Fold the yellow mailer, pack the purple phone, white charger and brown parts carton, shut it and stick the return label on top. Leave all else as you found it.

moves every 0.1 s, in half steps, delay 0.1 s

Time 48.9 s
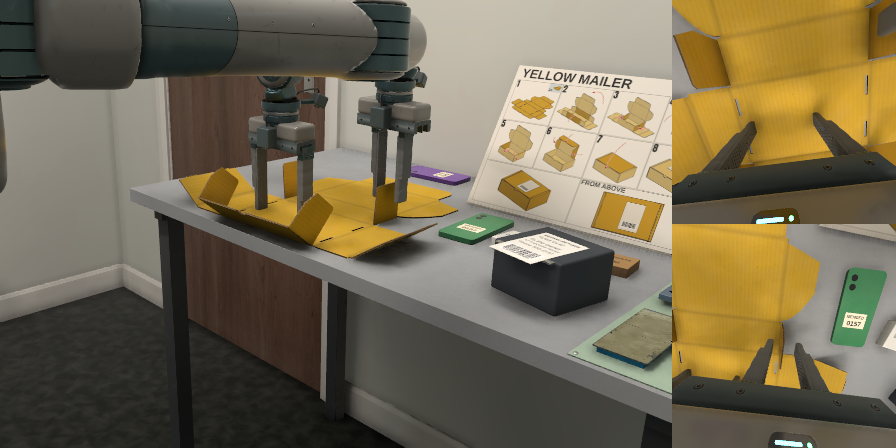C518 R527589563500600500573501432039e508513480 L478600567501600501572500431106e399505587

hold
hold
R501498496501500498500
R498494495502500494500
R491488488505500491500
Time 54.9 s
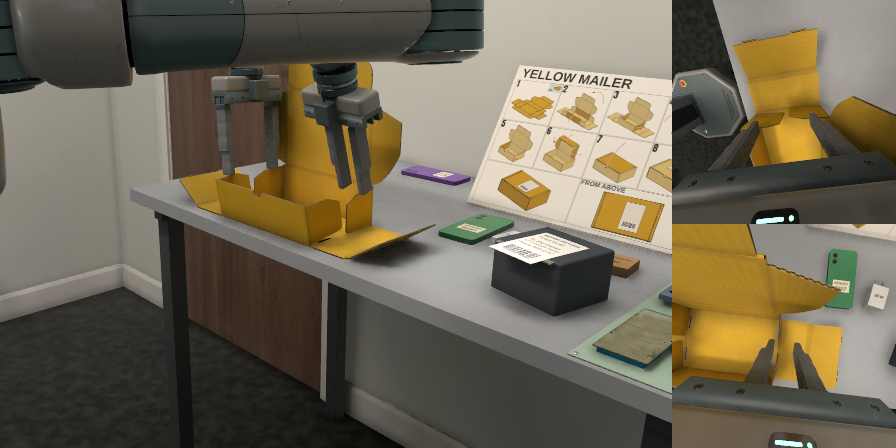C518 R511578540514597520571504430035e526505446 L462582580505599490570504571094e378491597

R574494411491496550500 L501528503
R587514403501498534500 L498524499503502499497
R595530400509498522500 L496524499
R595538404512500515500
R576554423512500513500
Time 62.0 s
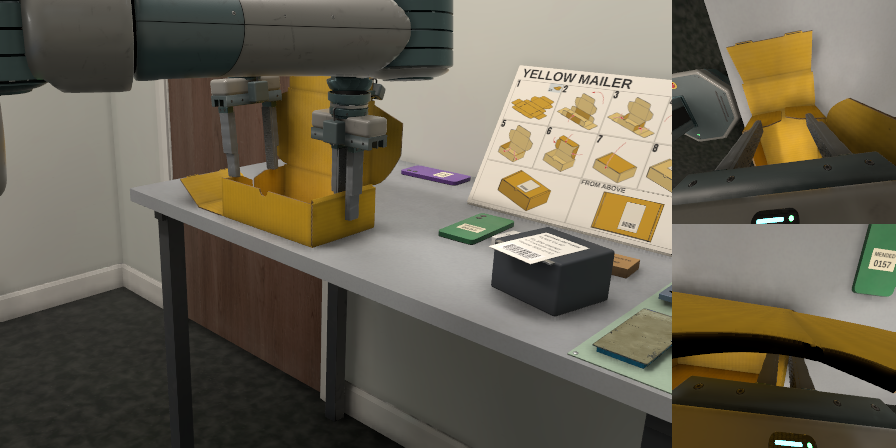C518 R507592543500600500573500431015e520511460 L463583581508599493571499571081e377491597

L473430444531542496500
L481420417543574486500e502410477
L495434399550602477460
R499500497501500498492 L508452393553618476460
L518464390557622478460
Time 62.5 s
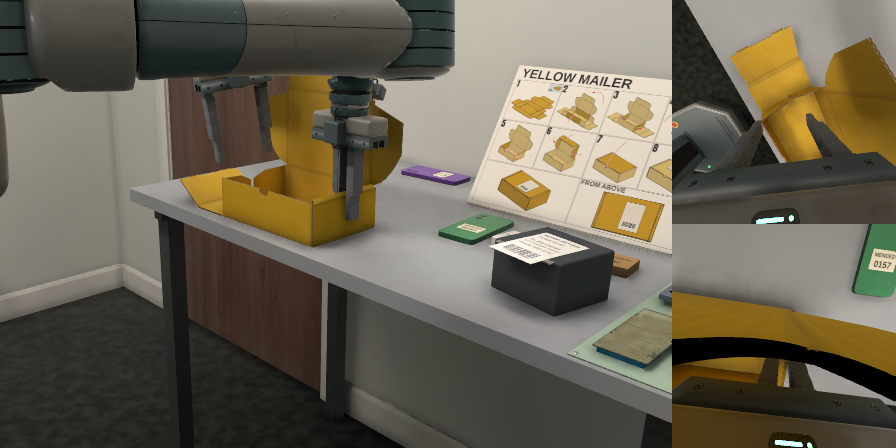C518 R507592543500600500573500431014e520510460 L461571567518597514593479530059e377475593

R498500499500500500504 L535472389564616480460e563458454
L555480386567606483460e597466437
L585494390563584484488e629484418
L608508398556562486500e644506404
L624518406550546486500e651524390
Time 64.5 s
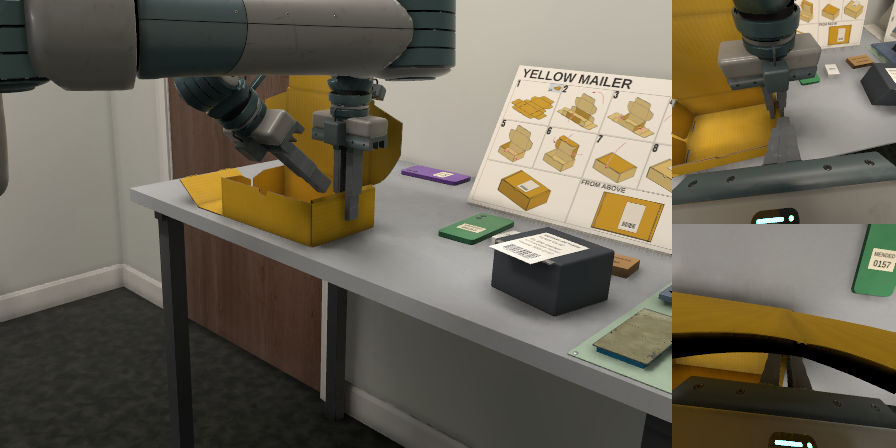C518 R507592543500600500573500431011e521510460 L498576531562567541563489423000e421478560

hold
L496496501
hold
hold
L496498501
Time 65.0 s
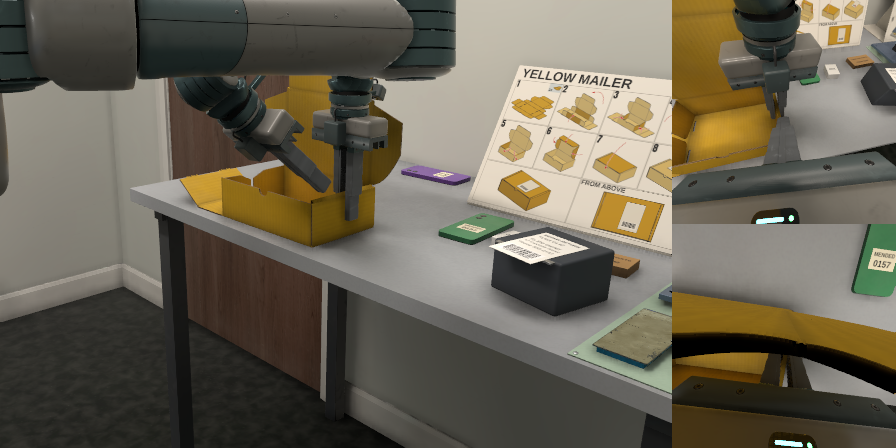C518 R507592543500600500573500431010e521510460 L497575531562567541563489423000e421478560

hold
hold
L497502501
L497508503
L497514503
L496518501
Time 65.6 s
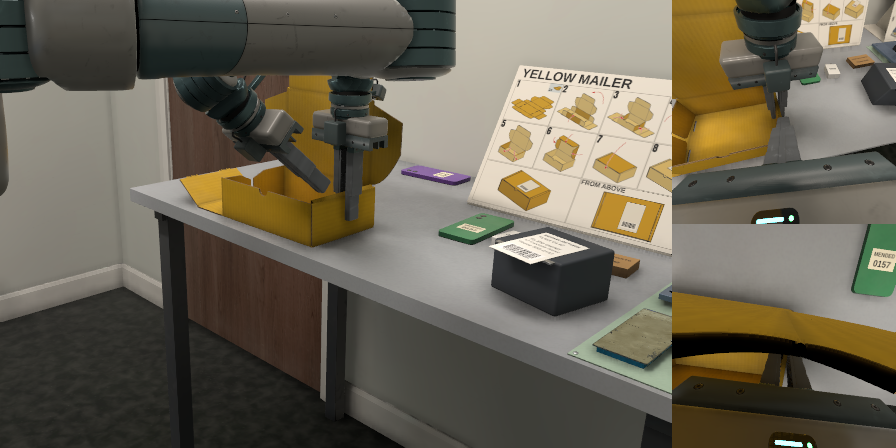C518 R507592543500600500573500431010e521510460 L497576531562567541563489423000e421478561

R498502499 L496520501
R498506499 L496522499
R498510499 L496524501
R498514499 L495532502
R497518501 L495538502
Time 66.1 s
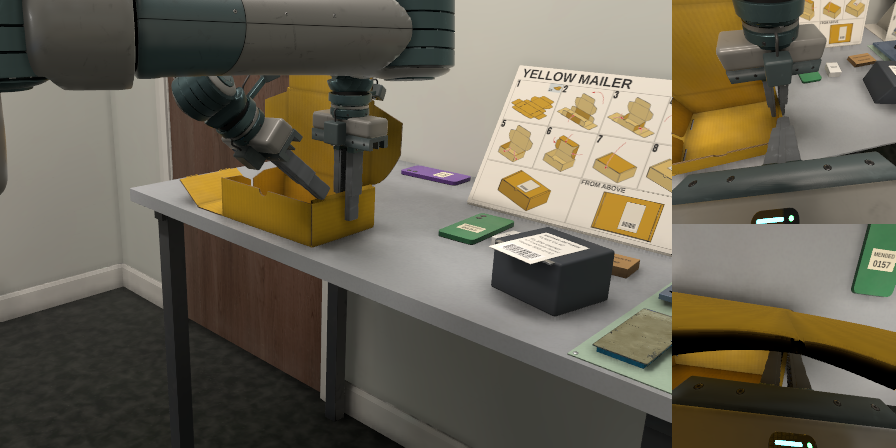C518 R507592543500600500573500431009e520511460 L497579532563566542563488423000e422481561

R496522501 L495542502
R497524501
R497524501
hold
L495542502
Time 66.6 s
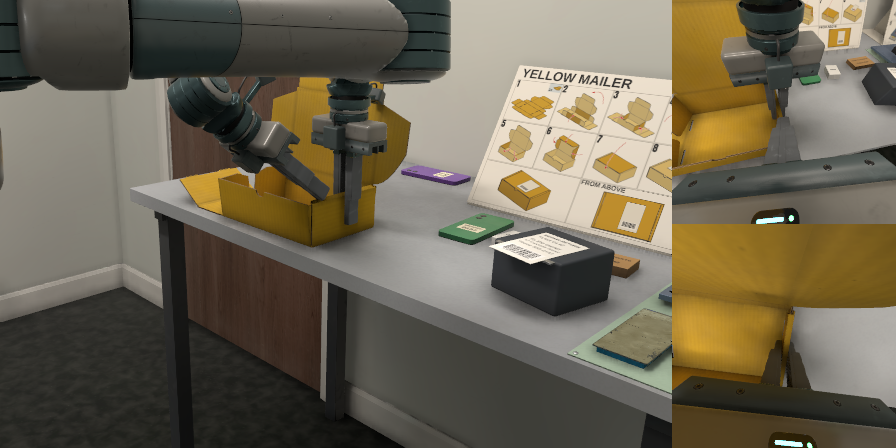C518 R507595543501600500573500431009e520512461 L497579532564564542563488423000e422483561

hold
hold
hold
hold
R499512504500500500508 L495544502
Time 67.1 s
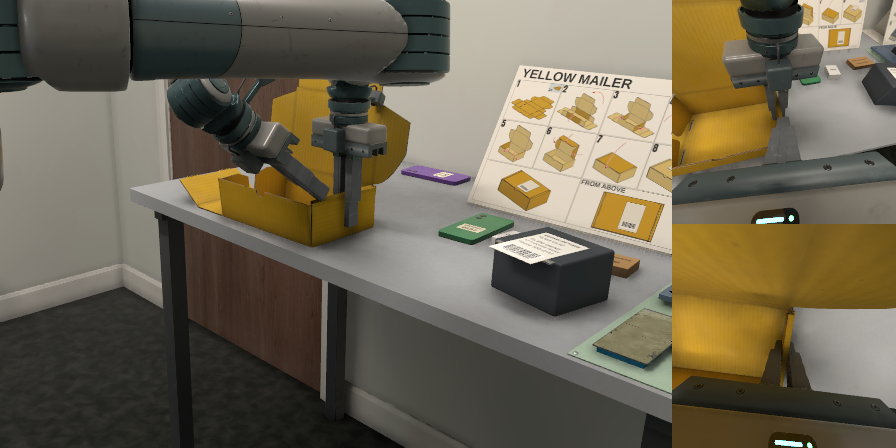C518 R507595543500600500573500431009e520513461 L497579532565563542563488423000e422483561

R499514504 L495546502
hold
hold
L495546502
R497508501
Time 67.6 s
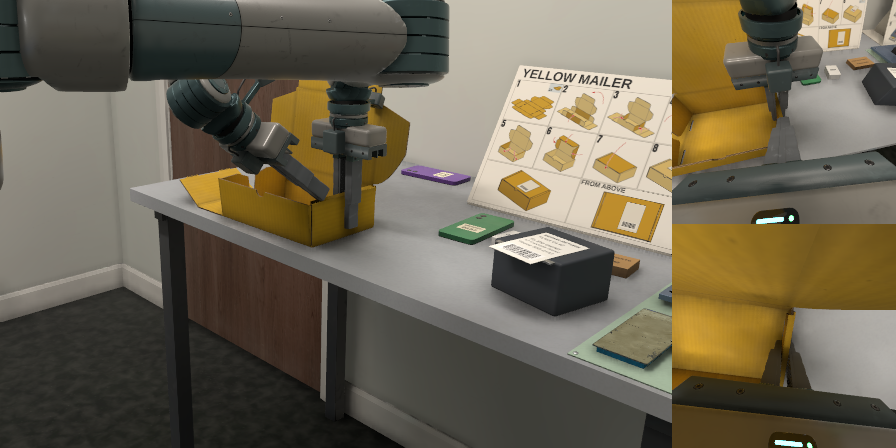C518 R507596543501600500573500431010e520513461 L497579532565563543563488423000e422483561

hold
hold
hold
R497506501499500502490 L495542502
L497518501
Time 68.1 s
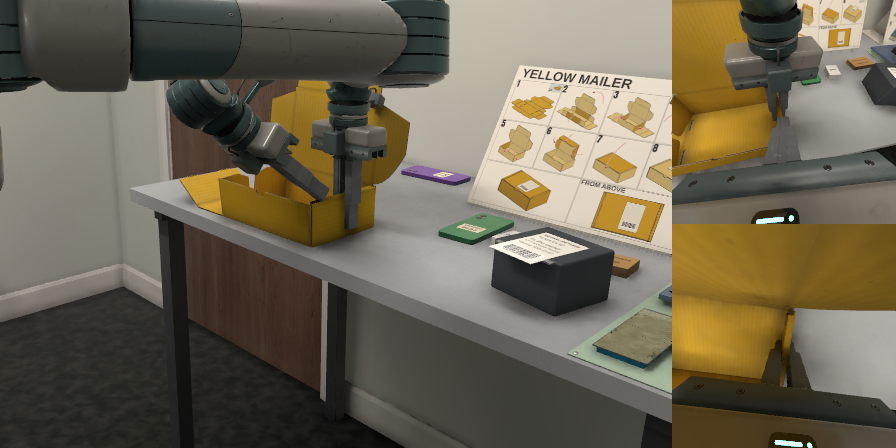C518 R507596543501600500573499431010e520513461 L497579532565563543563488423000e422483561

L494490504492502512500
R497504501 L476462519486502516500
L451438542480500521500e421418555
L426430571471500528500e383406580
L410446593465500534500
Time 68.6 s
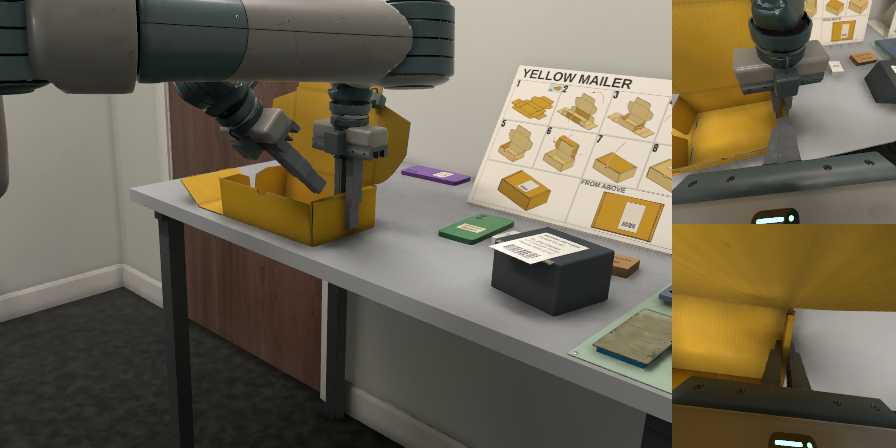C518 R507596543500600500573500431009e520513460 L493573536558572537564488424000e411472569

R496504501500500500500 L406464611460500537500
L407478618459500538500
L412494624461500537500
L419508628464500536500
L422520631466498535500
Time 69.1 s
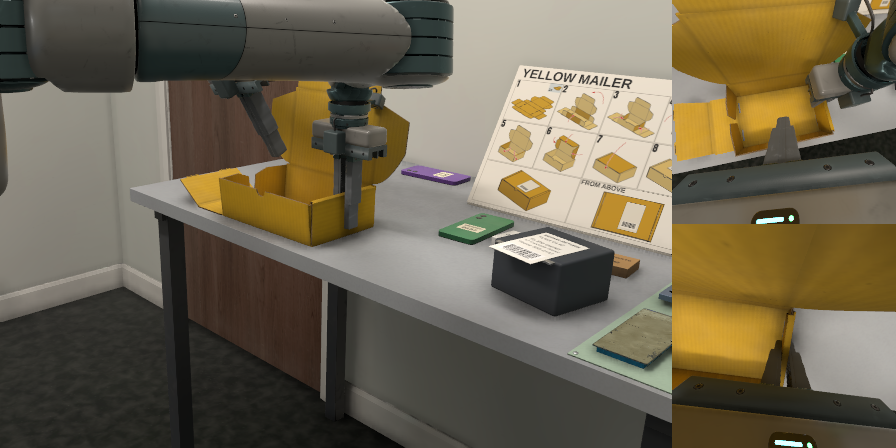C518 R507596543500600500573500431009e520513460 L474568560536592515567485428000e382465587

L424526632469498534500
L421528629470500532500
R499504497 L417530626472500526500e444572544
L409532619476502515500e428564540
L401532611480502503500e408562539
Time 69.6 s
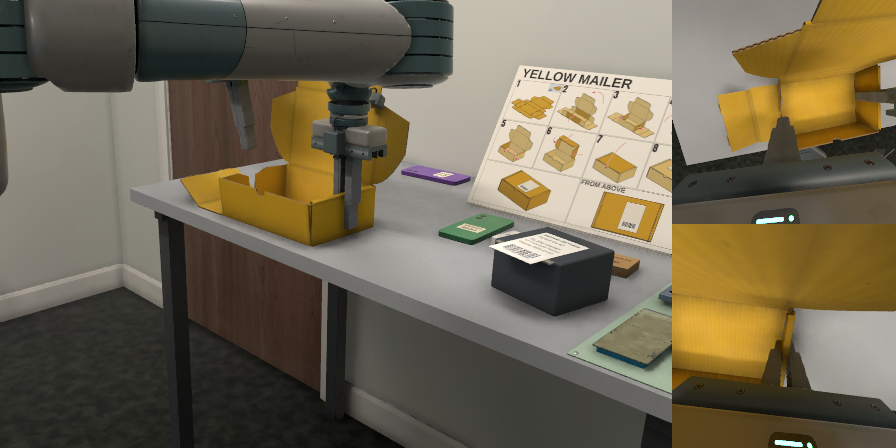C518 R507596543500600500573500431009e520513460 L460572585516599495571485431000e369477597

L393534606485500495500e389560537
L393540600487500489500e385562532
L415556578488500487500e407564522
L441570553489500488500
L472576526493500491500
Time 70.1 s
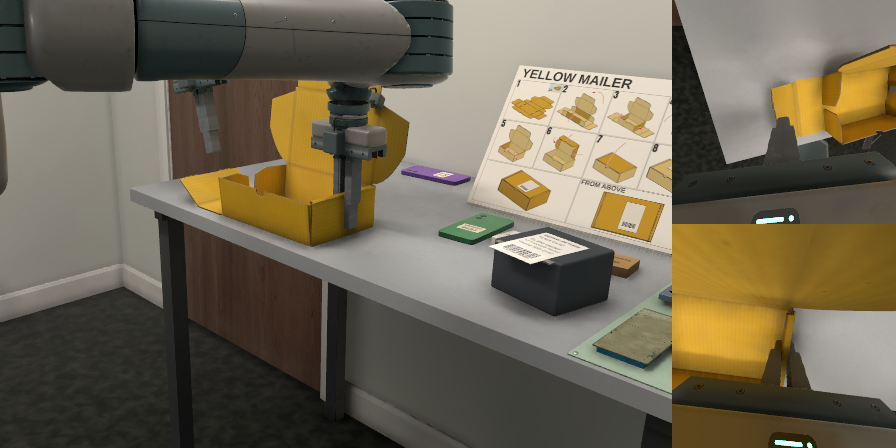C518 R507596543501600500573500431009e520513460 L439581607519597482570474434000e346489604

L491568507
L504552495
L508534488
L514516484
L520502479
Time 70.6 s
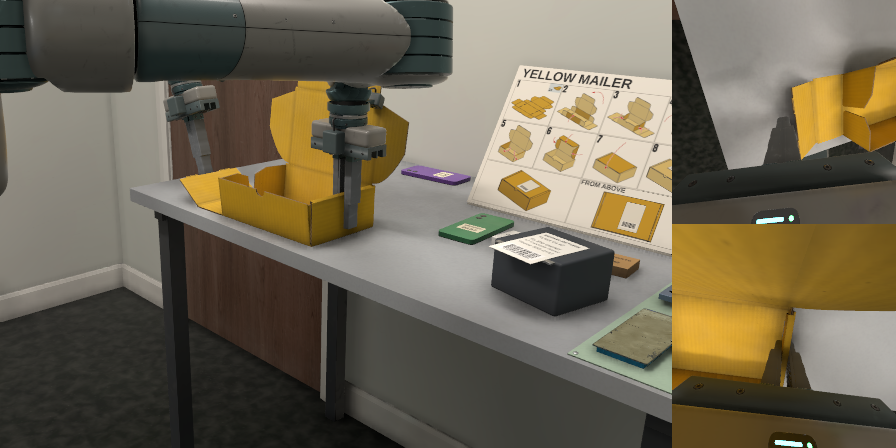C518 R507596543500600500573500431009e520513460 L436594610522595478569469435000e344498605

L524486474
L527472471
L530454470e527472495
L530442470502500501525
L530432470505500504500
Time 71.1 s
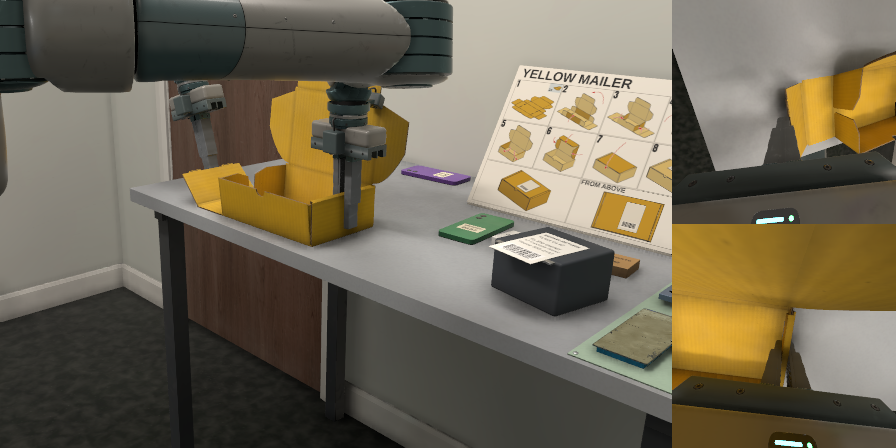C518 R507596543501600501573500431009e520513460 L441590605523595479569469435000e348494605

L528430469507500509540
L530436468511500512525
L534446465512500513500
L543454456514500514500
L553460447516500516500e594452467
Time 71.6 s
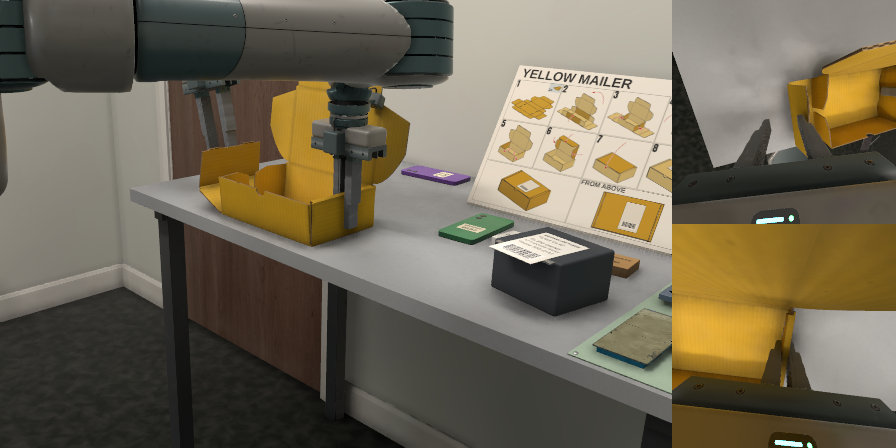C518 R507596543500600501573500431009e520513460 L448577599516598485571478433050e357484601

L562470439516500516500e609456460
L564480438516500516500e616462454
L562496439516500516500
L556506443516500516503
L549518452511500512500
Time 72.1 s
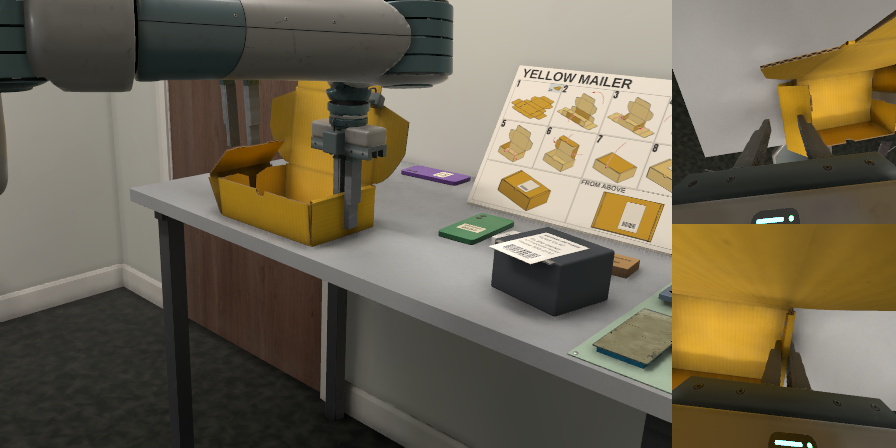C518 R507596543501600501573500431009e520513460 L460573587504600496573495431051e380475592

L541528457506500506503
L530536468
L521540476
L514544486
L507544492
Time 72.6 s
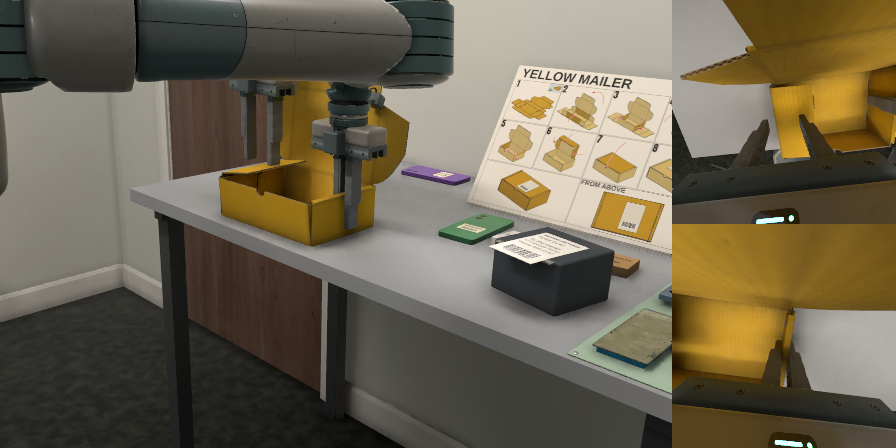C518 R507596543501600501573500431009e520513460 L468579580500600500573500431055e390479588

L501544496e515528499
L495544502500500500495e513526500
L491540507
L486534510500500500485
L485528512
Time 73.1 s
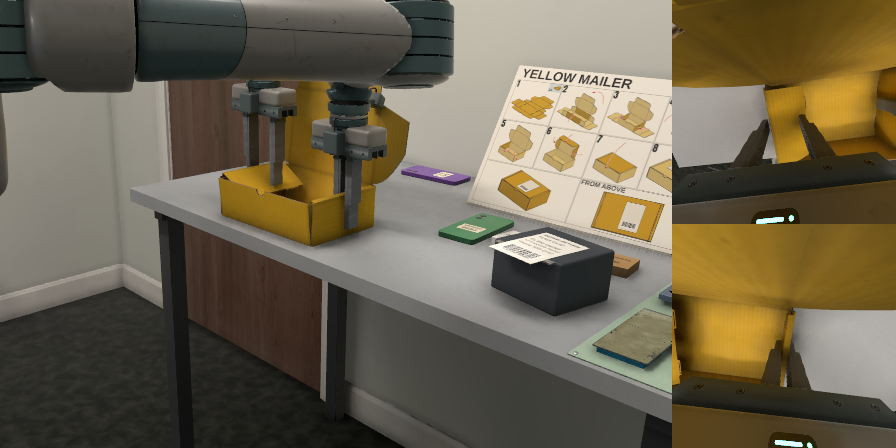C518 R507596543501600501573500431009e520513460 L468587580500600500573500431056e392483588

L485520512500500500483
L486514510
L488510509502500501486
hold
L492506504502500501490
